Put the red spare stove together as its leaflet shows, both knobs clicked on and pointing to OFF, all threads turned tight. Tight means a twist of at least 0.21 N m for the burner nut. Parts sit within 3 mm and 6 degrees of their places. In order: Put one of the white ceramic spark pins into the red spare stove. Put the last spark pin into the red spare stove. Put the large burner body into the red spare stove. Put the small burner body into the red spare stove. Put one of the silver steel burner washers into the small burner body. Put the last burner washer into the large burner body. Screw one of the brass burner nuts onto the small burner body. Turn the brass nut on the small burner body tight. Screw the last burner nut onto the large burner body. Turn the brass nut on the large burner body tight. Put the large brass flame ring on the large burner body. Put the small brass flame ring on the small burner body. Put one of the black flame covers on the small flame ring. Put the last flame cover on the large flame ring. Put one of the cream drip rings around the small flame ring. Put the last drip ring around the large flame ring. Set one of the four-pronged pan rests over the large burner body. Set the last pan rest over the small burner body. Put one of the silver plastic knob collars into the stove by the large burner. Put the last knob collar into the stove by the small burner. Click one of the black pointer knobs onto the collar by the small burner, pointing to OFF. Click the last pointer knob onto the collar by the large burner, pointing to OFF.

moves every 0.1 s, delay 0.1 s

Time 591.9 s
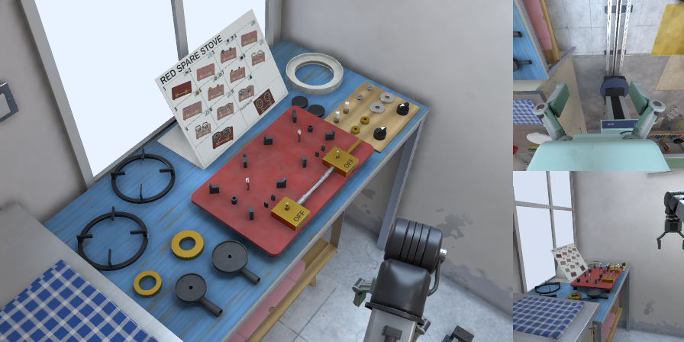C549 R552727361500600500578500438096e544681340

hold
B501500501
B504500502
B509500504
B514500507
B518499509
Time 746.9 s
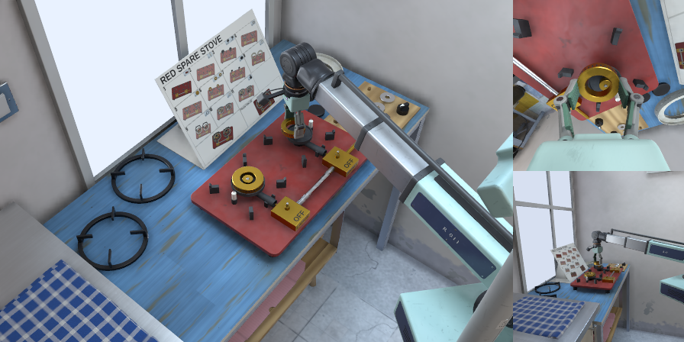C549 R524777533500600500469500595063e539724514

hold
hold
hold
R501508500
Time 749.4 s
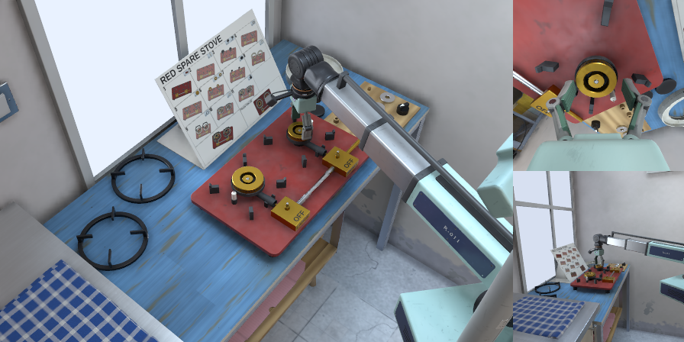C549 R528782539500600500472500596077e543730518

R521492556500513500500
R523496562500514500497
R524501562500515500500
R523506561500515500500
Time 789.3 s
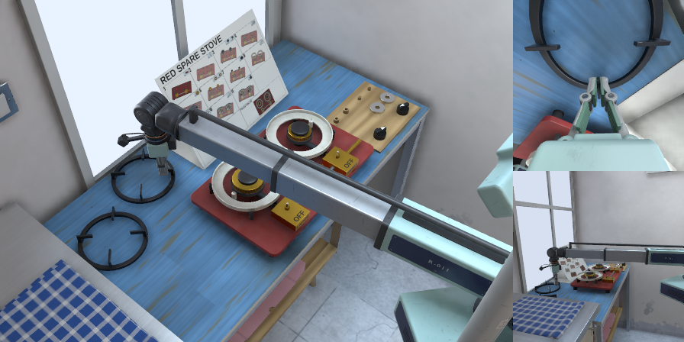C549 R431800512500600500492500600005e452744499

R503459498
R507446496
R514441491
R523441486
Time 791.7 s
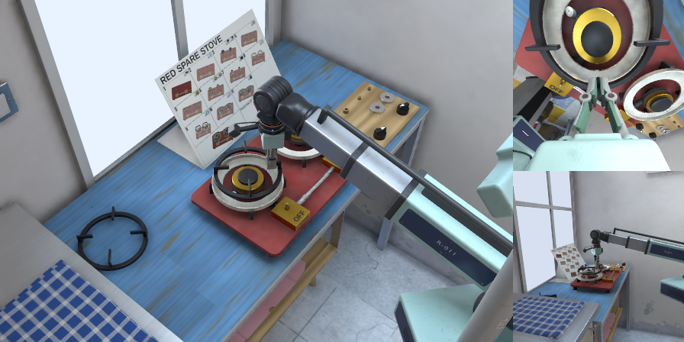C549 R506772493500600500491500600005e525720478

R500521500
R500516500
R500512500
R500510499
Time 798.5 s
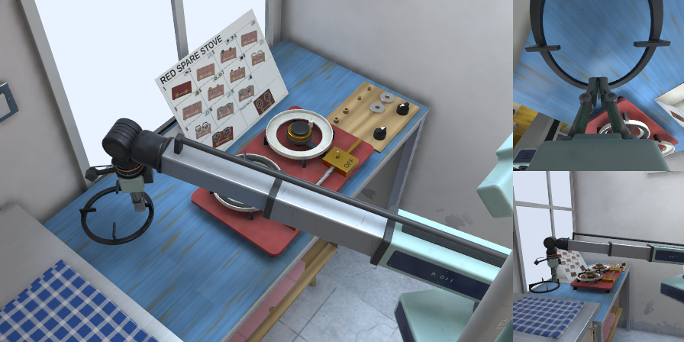C549 R426775465500600500490500599005e449722456

R553481534
R555489535
R556495536
R556497537
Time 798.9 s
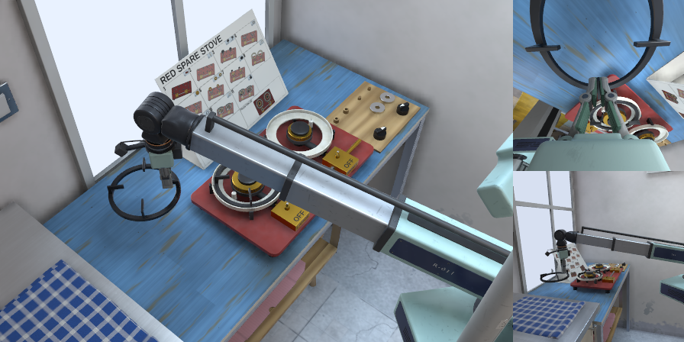C549 R443767476500600500490500599005e465715466

R557498537
R556499536500500501500
R557499536
R556499536
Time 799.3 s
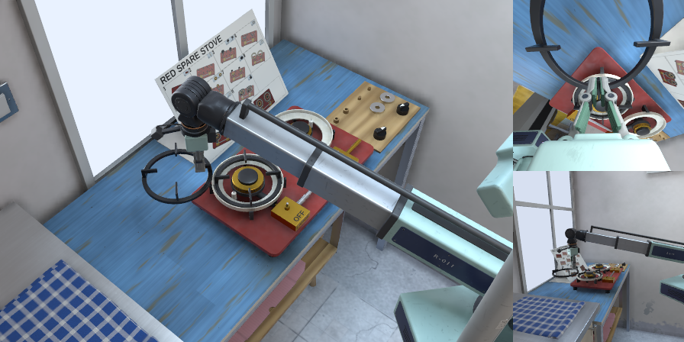C549 R463767488500600500490500599005e484715476

R557499536
R556499536
R556499536
R556499537
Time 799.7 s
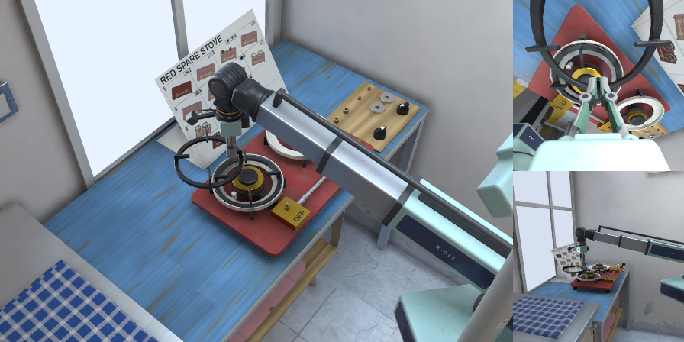C549 R482767501500600499490501599005e502715487

R556499537
R557499536
R557499536
R556499536
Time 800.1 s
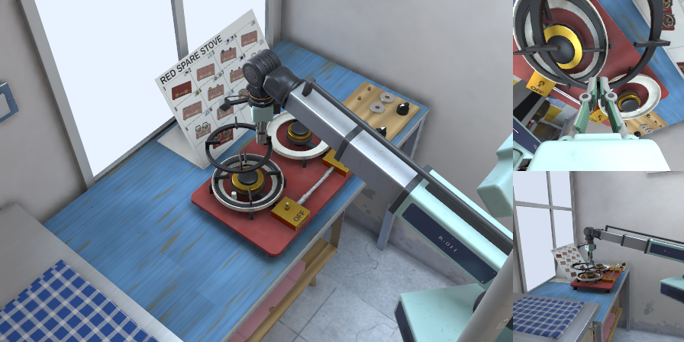C549 R502767513500600499490501599005e520716497

R556499536
R555500535
R554501534
R552504533
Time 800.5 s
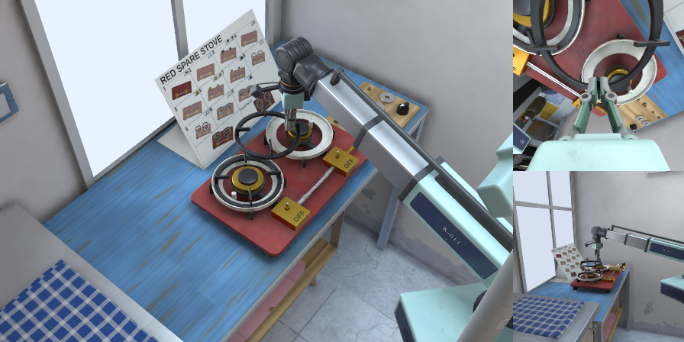C549 R521767525500600499490501599005e537716507

R549507532500500501500
R540510526
R529512519
R516509510
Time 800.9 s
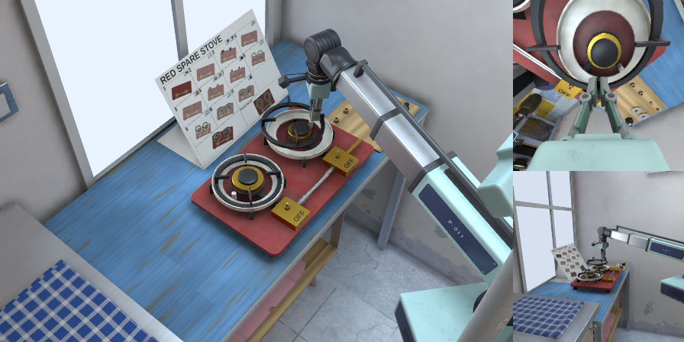C549 R538769536499600499490501599005e552718516

hold
hold
hold
R499508500
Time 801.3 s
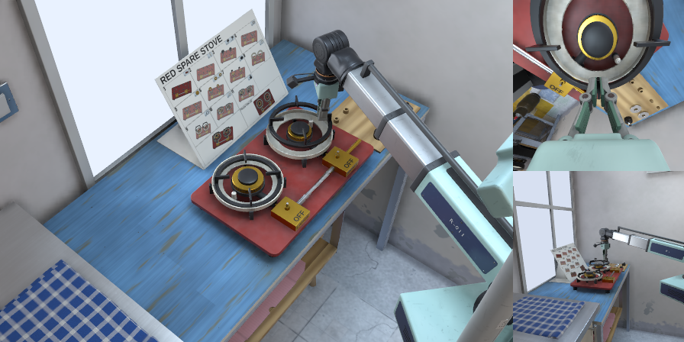C549 R543772539499600499490500599005e556720518

R499517500500499500500
R499520500
R500516500
R500512500
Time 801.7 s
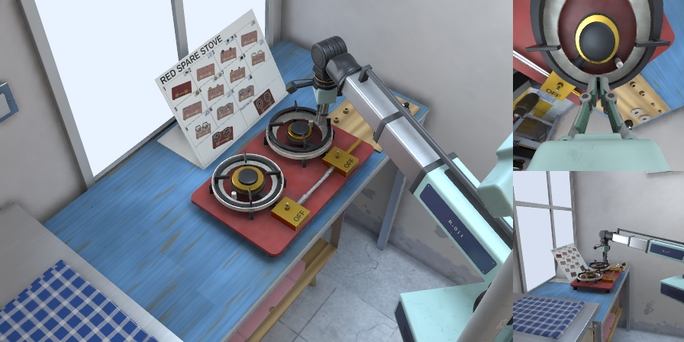C549 R542777539500600499489501599005e555724518

R500510500
R500506500
hold
hold
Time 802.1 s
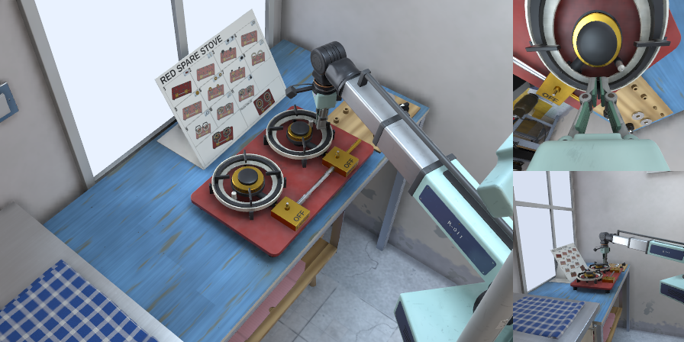C549 R542781539500600499489500599005e555728518

hold
R500500500500500500516
hold
hold
hold
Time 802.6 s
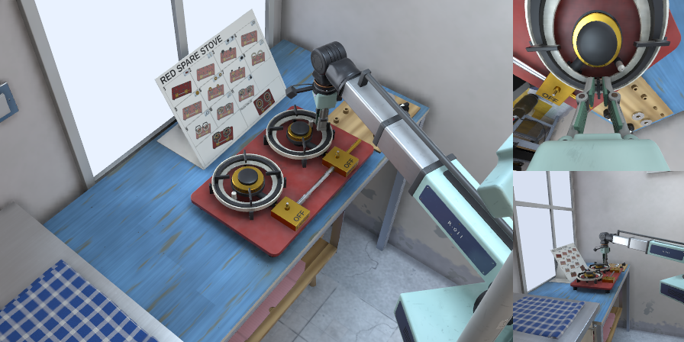C549 R542781539500600500489500599021e555728518

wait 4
R501489500500501500500
R504479503500503500505
R515474514500512500500
R528476527500523500510
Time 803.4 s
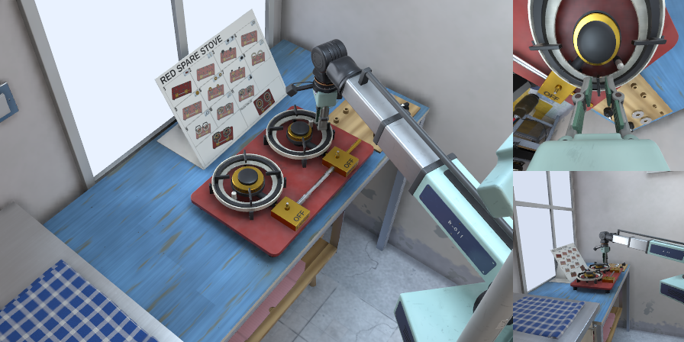C549 R543778539500600500490500600022e556725518

R540483538500532500500
R547489543500537500516
R549494545500539499500
R550497546500539499508
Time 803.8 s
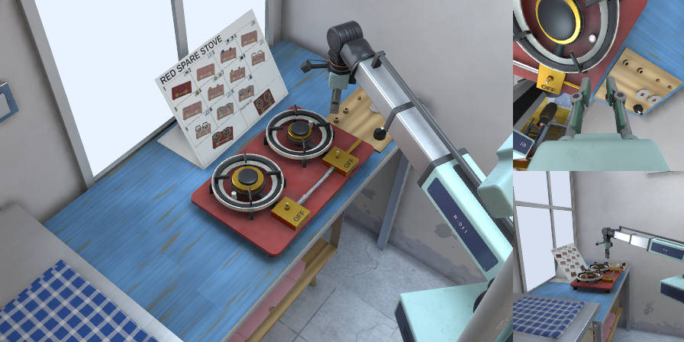C549 R554771550499600500522500598035e566719528

R550499546500539499500
R550500546500539500505
R549501545500539500500
R549503545500539500505
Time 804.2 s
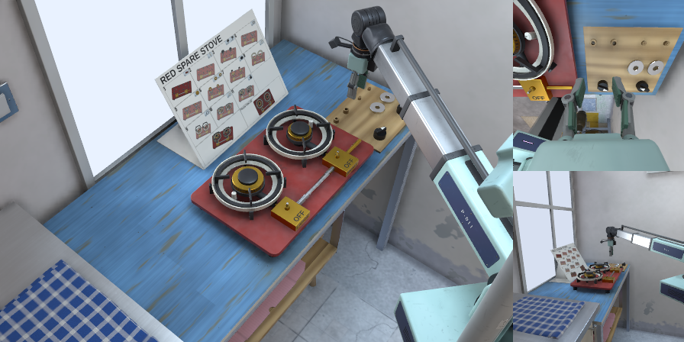C549 R572770566500600500564501577048e580719543

R548507544500539499500
R547512543500537499504
R544520541501535499500
R540528537501532500500
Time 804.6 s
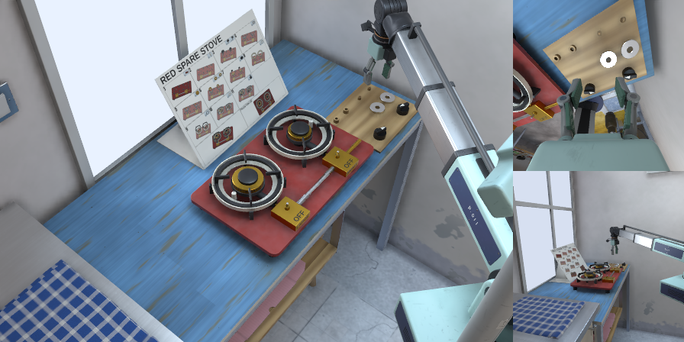C549 R588772581500600499592501540058e594720557

R532538530501526500500
R524544522500519500500
R515542514500512499500
R508535507500506499503
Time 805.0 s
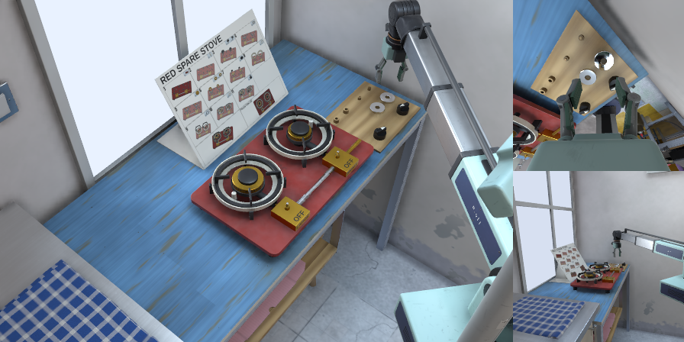C549 R601784592499600500600501508058e605730567

R503521503
R501511501
hold
hold
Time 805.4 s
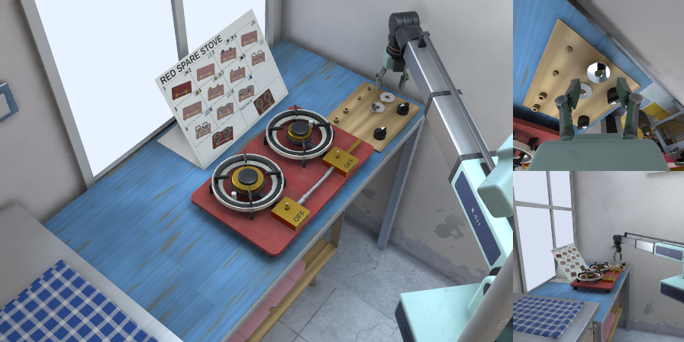C549 R603793594500600500600500503061e606738569

hold
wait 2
R500511499
R500521499
R500528500
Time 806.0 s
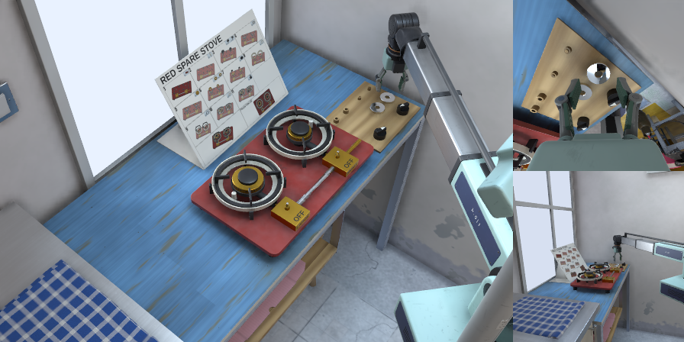C549 R603795594500600500600500503061e606739569

R500526500
R500518500
hold
hold
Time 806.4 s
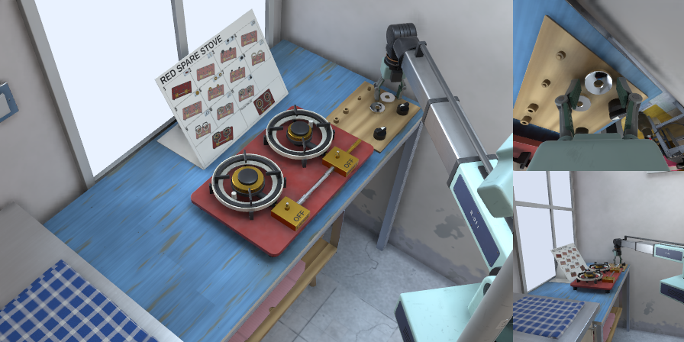C549 R603803594500600500600500503061e606747569

hold
R500500500500501500460
R500500500500501500460
R500500500500500500460
R500500500500500500460
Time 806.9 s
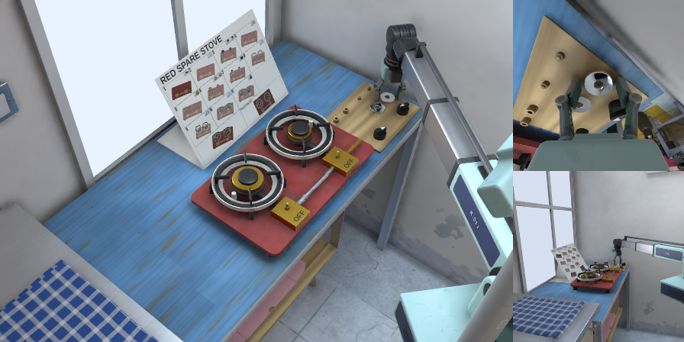C549 R603803594500600500600500502055e606747569

R500500500500500500490
R500500500500500500490
R500500500500500500490
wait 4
R500490500
R499478499
R497462495
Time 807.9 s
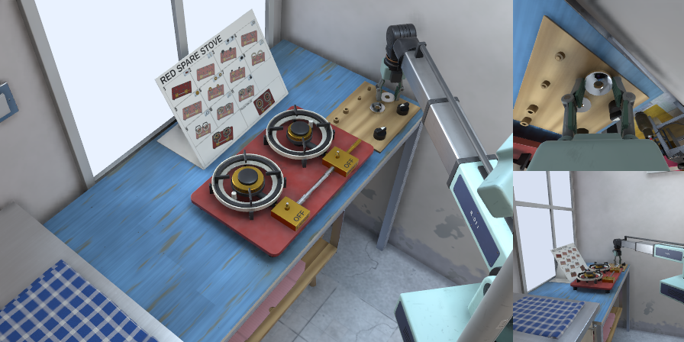C549 R602803594500600500600500502047e606747569

R492452488500499500500
R485449478500498500500
R478452468500497500500
R472462459500497500500
